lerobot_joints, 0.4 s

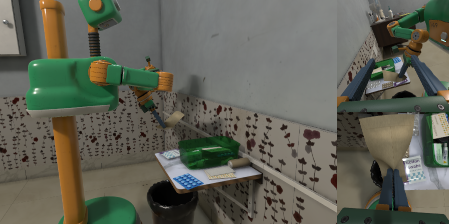R joints 80 5 -98 122 -128 105 120, 325 -4 606, 49 -6 -87, -9 -100 2, 2. L joints 56 68 -38 81 -26 93 -83, 338 160 826, -9 -98 -18, -98 11 -15, 80. Torso joints 499. Camera 71 -964 858, 28 94 -19, 96 -29 -3
{"right_j1.pos": 80.3, "right_j2.pos": 4.9, "right_j3.pos": -97.7, "right_j4.pos": 122.0, "right_j5.pos": -127.8, "right_j6.pos": 105.0, "right_j7.pos": 119.8, "right_grip.pos": 2, "left_j1.pos": 55.6, "left_j2.pos": 67.6, "left_j3.pos": -38.3, "left_j4.pos": 81.0, "left_j5.pos": -25.9, "left_j6.pos": 92.6, "left_j7.pos": -82.5, "left_grip.pos": 100, "t1.pos": 498.7}

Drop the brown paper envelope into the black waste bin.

{"right_j1.pos": 71.1, "right_j2.pos": -9.7, "right_j3.pos": -107.2, "right_j4.pos": 101.2, "right_j5.pos": -137.0, "right_j6.pos": 96.6, "right_j7.pos": 119.7, "right_grip.pos": 1, "left_j1.pos": 55.5, "left_j2.pos": 67.5, "left_j3.pos": -38.4, "left_j4.pos": 81.1, "left_j5.pos": -25.9, "left_j6.pos": 92.4, "left_j7.pos": -82.5, "left_grip.pos": 100, "t1.pos": 498.8}
